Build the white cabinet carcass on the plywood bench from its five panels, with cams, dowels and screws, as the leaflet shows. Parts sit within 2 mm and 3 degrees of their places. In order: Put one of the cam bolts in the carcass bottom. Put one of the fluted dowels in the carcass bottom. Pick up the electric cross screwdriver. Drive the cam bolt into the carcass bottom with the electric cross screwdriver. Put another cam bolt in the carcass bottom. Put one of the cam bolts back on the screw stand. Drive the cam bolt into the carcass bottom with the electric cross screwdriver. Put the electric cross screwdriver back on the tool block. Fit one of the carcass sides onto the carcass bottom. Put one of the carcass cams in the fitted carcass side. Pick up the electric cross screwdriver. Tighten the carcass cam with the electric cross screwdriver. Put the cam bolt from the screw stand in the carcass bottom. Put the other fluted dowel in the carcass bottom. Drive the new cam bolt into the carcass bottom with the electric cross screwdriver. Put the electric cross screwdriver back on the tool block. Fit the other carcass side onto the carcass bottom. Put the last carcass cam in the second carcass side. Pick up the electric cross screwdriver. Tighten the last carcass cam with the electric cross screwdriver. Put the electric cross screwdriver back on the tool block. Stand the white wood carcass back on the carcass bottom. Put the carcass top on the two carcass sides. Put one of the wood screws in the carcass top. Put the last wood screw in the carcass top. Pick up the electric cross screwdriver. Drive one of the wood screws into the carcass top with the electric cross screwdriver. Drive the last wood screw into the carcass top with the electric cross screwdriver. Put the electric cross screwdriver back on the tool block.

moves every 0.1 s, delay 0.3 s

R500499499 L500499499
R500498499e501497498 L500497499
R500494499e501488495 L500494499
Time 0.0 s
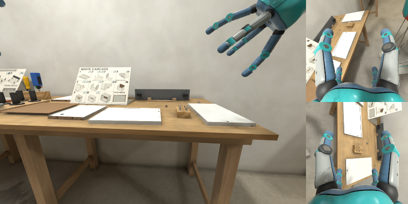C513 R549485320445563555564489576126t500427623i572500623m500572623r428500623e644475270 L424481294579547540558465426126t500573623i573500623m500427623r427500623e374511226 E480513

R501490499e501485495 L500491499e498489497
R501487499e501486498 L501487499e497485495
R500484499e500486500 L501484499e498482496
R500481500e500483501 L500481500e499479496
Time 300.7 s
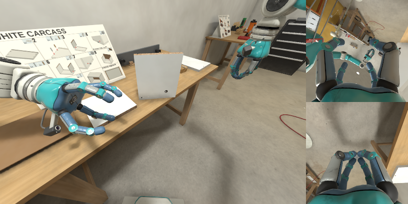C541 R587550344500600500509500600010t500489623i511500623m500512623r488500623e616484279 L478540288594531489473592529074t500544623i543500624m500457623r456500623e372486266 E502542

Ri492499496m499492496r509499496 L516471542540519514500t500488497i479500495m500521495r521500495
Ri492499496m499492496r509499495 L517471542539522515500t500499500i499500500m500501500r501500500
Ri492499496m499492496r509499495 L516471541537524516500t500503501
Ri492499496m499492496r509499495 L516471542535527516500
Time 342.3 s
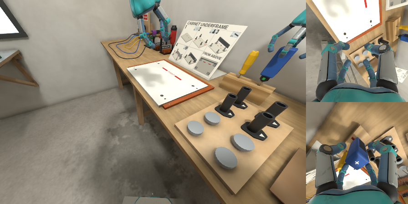C541 R621530348500600500418500443069t500459623i541500623m500541623r459500623e622465276 L506519344542591505555471578050t500532623i532500623m500468623r468500623e430450296 E502542

Rt500496501i505500501m500505501r495500501
Ri513500503m500513503r487500503
Rt500494501m500510502
Rt500505500i497500501m500496501r503500501
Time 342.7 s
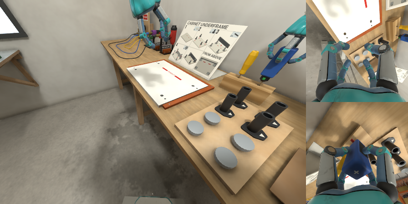C541 R621535348500600500418500443043t500471621i527500620m500527621r472500621e622468276 L506519344542591505555471578050t500532623i532500623m500468623r468500623e430450296 E502542

Rt500505500i495500500m500495500r505500500
Rt500505500
Rt500505500i495500500m500494500r505500500
Rt500505500i495500500r505500500
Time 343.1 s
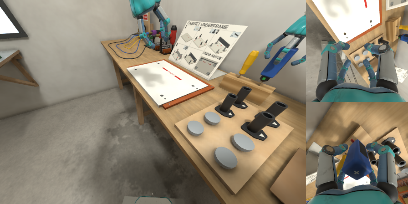C541 R621535348500600500418500443057t500466623i536500623m500535624r464500623e622468276 L506519344542591505555471578050t500532623i532500623m500468623r468500623e430450296 E502542

Rt500505500i495500500m500495500r505500500
Rt500505500i495500500m500494500r505500500
Rt500505500i495500500m500494500r505500500
Rt500503500i495500500m500499500r505500500
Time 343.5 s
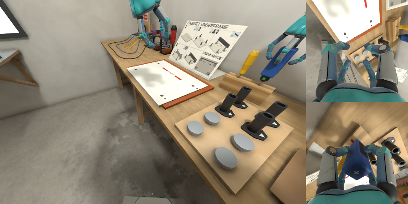C541 R621535348500600500418500443044t500472623i530500623m500529623r470500623e622468276 L506519344542591505555471578050t500532623i532500623m500468623r468500623e430450296 E502542

Rt500501500i499500500m500497499r502500500
Rt500518492i476500488m500473487r525500488
Rt500533479i458500468m500455466r543500468
Rt500540466i451500450m500450448r549500449
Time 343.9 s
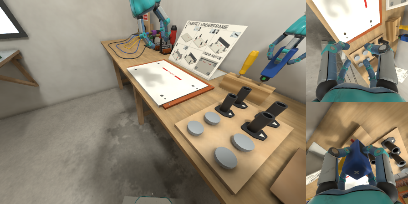C541 R621535348500600500418500443040t500474624i526500624m500527624r473500624e622468276 L506519344542591505555471578050t500532623i532500623m500468623r468500623e430450296 E502542

Rt500539467i452500451r548500451
Rt500538468i453500452m500451450
hold
Rt500538469i453500453r548500453
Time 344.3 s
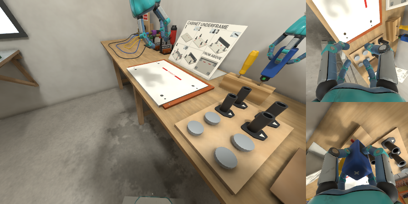C541 R621536348500600500418500443035t500477622i524500622m500525623r476500622e622468276 L506519344542591505555471578050t500532623i532500623m500468623r468500623e430450296 E502542

hold
hold
R500496499
R500495499
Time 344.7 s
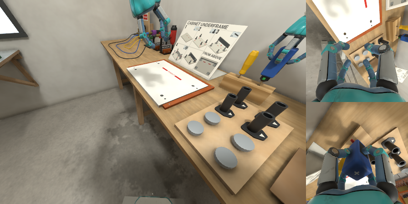C541 R621536348500600500418500443035t500477622i524500622m500525622r476500622e622468276 L506519344542591505555471578050t500532623i532500623m500468623r468500623e430450296 E502542

hold
hold
hold
R500489499
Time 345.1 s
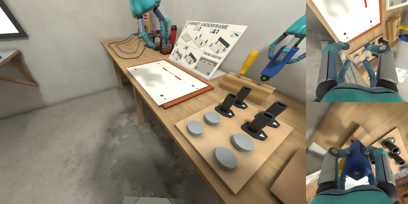C541 R621535348500600500418500443035t500477622i524500622m500525622r476500622e622468276 L505519344542591505555471578050t500532623i532500623m500468623r468500623e430450296 E502542

R500479499
R499466499
R499455499
R500450499
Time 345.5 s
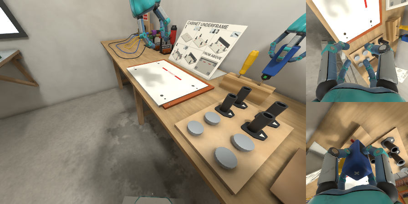C541 R621533348500600500418500443035t500477622i524500622m500525622r476500622e622467276 L505519344542591505555471578050t500532623i532500623m500468623r468500623e430450296 E502542

R500453499e497477499
R500463499
R499474499
R499486498
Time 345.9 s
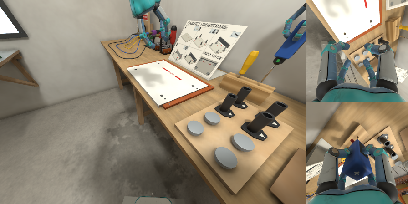C541 R621515348500600500418500443035t500477622i524500622m500525622r476500622e623460275 L506519344542591505555471578050t500532623i532500623m500468623r468500623e430450296 E502542

hold
hold
R500498499
R500497499
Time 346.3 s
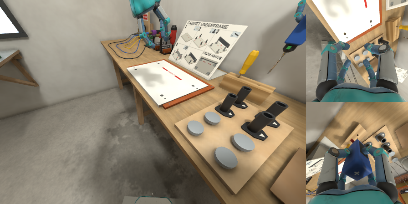C541 R621506348500600500418500443035t500477622i524500622m500525622r476500622e622454275 L506519344542591505555471578050t500532623i532500623m500468623r468500623e430449296 E502542

R500491499
R499483498
R499476492
R499473484
